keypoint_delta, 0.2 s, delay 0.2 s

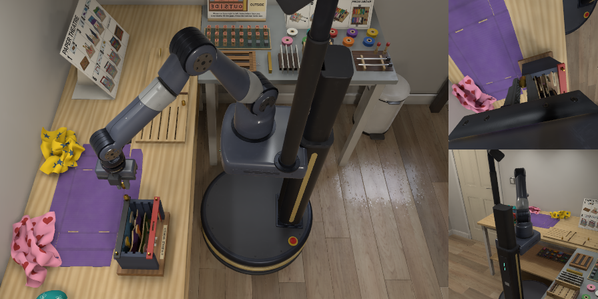R -317 1074 587, -1 100 0, 100 1 -2, 15. Base. Camera 1293, 0 83 56, 100 0 0

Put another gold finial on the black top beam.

R501490382514500499485500499 B500500500
